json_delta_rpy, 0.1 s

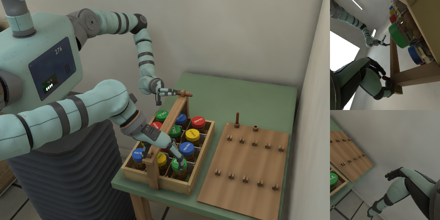R 508 -169 1069, -1 0 -100, 100 0 -1, 81, tips 13 -10 103, 18 89 104, 3 90 105. L 406 224 979, 100 -4 7, 7 87 -50, 10, tips 15 -23 91, 15 -55 92, 5 -37 62. Base. Camera 746 -618 1624, -34 71 -62, 93 36 -9

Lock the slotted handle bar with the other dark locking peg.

{"right": {"position": {"x": 0.4, "y": 0.0, "z": -0.2}}, "left": {"position": {"x": -12.8, "y": 0.3, "z": 4.7}}}
